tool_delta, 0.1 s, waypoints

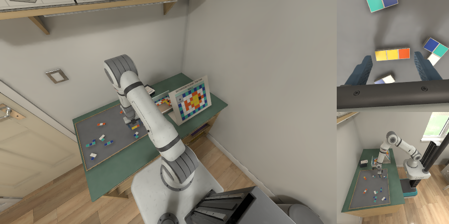R -274 785 495, 0 100 0, 85 0 53, 73. Base. Head -36 51. Camera 827, 0 78 63, 100 0 0

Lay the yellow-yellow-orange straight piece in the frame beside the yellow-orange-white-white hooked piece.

R500500516500500501499 B500500500 E502499
